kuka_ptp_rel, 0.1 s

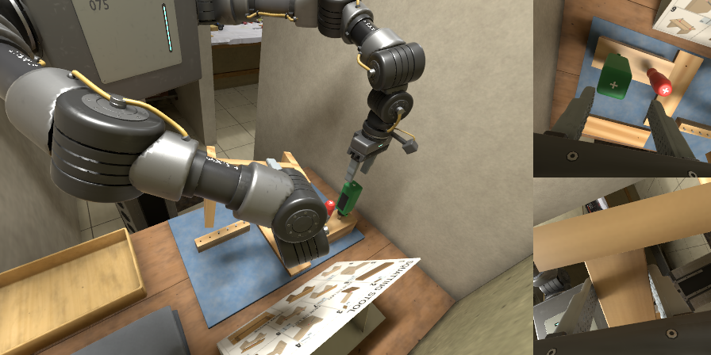R joints 84 2 -114 48 -52 88 -65, 498 25 344, -73 65 -23, 7 -26 -96, 55. L joints 97 20 -116 63 -70 17 -63, 648 251 290, 1 -3 -100, -30 -95 2, 60. Torso joints 914. Base. Camera 712 -336 723, -38 63 -68, 81 58 9

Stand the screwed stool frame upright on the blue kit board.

R: PTP_REL {A1 -0.01, A2 0.02, A3 -0.04, A4 -0.01, A5 0.04, A6 0.06, A7 0.00}
R: GRIP(44.8)
L: PTP_REL {A1 3.15, A2 0.25, A3 -1.37, A4 2.75, A5 0.66, A6 2.82, A7 5.49}
